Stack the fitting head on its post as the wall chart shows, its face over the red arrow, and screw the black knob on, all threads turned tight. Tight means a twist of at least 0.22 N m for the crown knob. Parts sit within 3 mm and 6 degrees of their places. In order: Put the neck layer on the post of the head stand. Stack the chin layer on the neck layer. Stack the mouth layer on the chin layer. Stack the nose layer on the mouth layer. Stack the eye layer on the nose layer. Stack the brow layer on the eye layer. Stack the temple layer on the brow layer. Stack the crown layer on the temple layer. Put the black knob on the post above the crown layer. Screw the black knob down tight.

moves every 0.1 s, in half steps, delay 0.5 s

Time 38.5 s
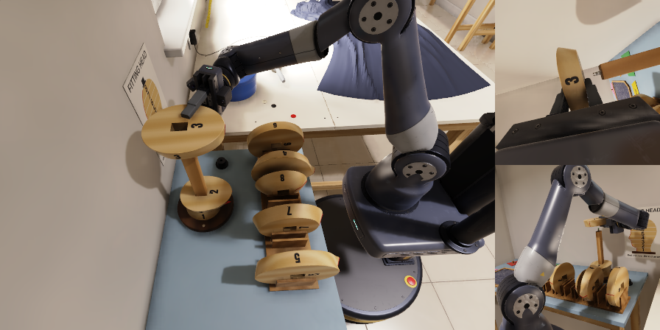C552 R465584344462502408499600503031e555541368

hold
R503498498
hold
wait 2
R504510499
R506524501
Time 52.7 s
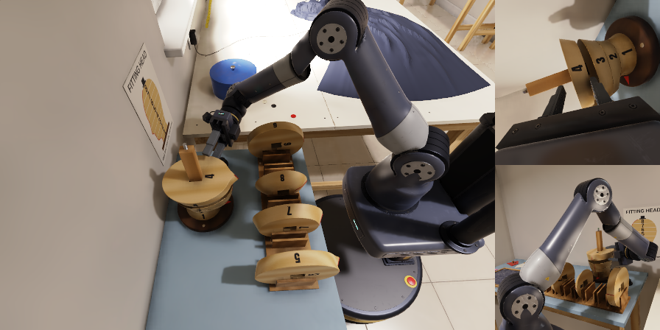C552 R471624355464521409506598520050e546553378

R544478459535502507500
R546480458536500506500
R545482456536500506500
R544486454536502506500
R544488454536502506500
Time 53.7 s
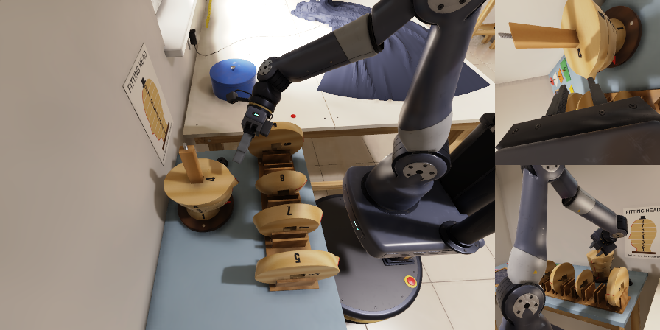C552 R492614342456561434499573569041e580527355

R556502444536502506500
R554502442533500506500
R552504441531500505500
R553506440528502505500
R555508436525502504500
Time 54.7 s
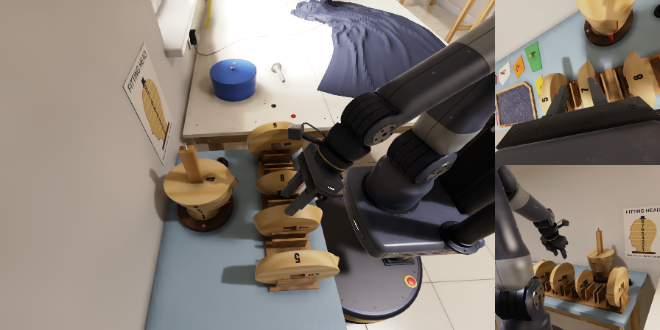C552 R520615309446582483496517598041e618525353

R525518455506500501500
R512518469
hold
hold
hold
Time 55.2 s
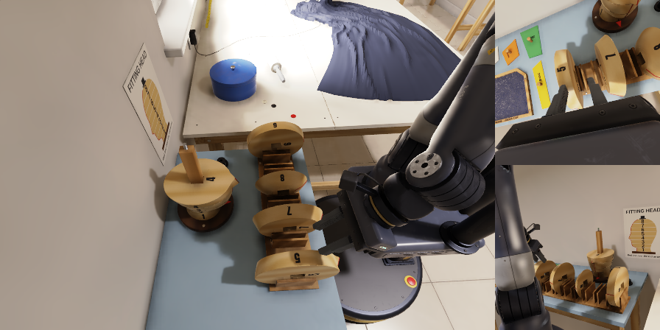C552 R534618290442582496496502600041e608524352

R501500502
R496508501
R486524500
R476538500499500498500
R470544499
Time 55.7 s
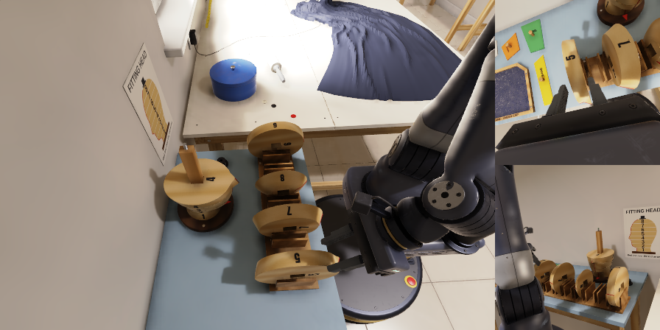C552 R536620286442582497496501600041e605523348

R472540498
R477530499
R486518500
R496508501
hold
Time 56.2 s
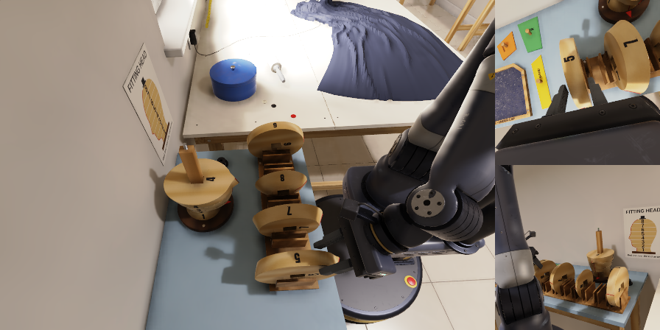C552 R531628286443582496496502600041e601524341

hold
R500498503500498500479
hold
hold
R500500500
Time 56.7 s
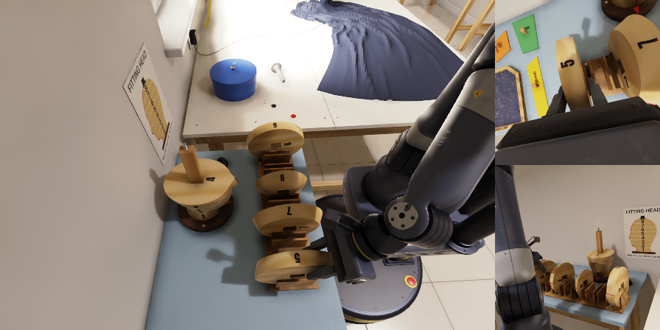C552 R528633285443582496496502600041e597524336

hold
hold
R500482500
R500462500
R498438501
R498420501
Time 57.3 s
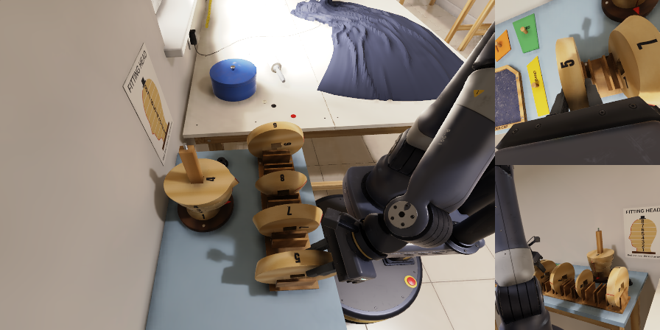C552 R528633286443582496495502600031e597524336

R495406503496500501500
R490402510491502501500
R476414525481502501500
R464428535471502501500
R456448541467502501500
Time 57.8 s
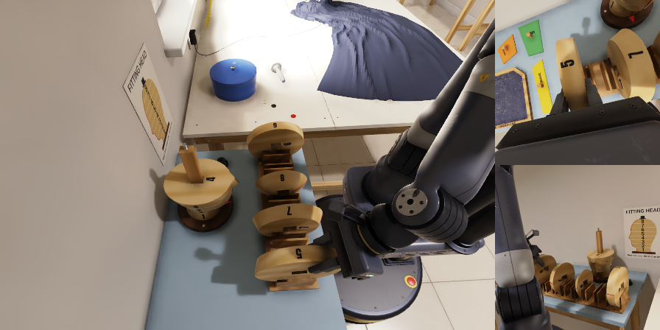C552 R527620286443582496495501600031e603523344

R454464542467502501500
R454470545465502503500
R454470545464504501500
R454472545464504501500
R452472543465502503500
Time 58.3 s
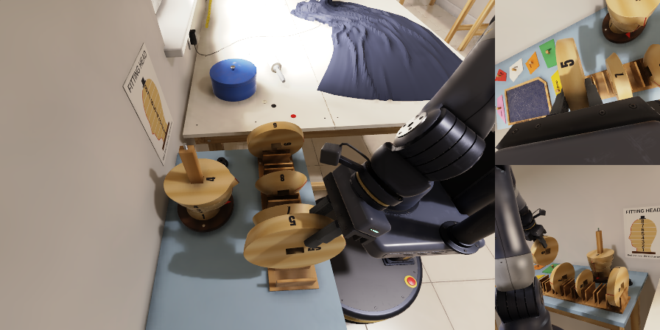C552 R520599293444580480497522598031e615525355

R452470546465502503500
R452470546464504501500
R454474545464504501500
R452476543465502503500
R452478546465502503500
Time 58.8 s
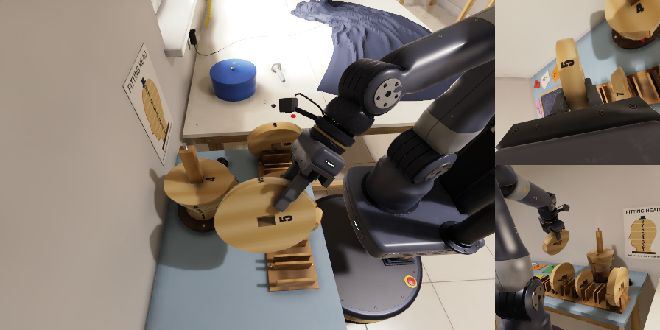C552 R507591305442569456498553585031e619525350

R452480546462502502500
R455484547464504501500
R453488548464504501500
R451490549464502501500
R453490551464502501500
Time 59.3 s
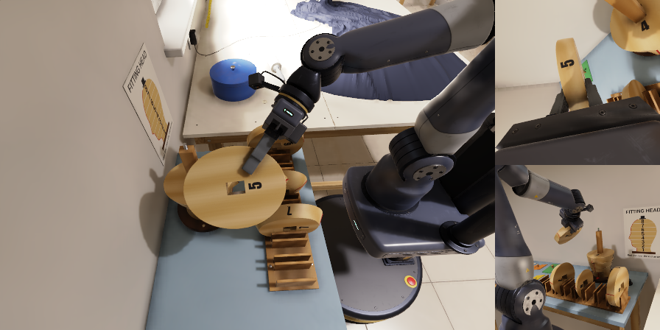C552 R494585318441550437499578563031e607523346

R454490550464504501500
R454492550464504501500
R456494548465502503500
R459498546470502502500
R471514532478502501500
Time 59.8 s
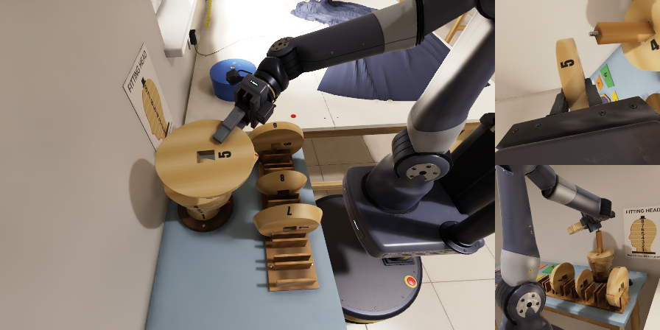C552 R481582332439525425500595532031e587525352

R486530515487500499500
R495522506493500500500
hold
hold
hold
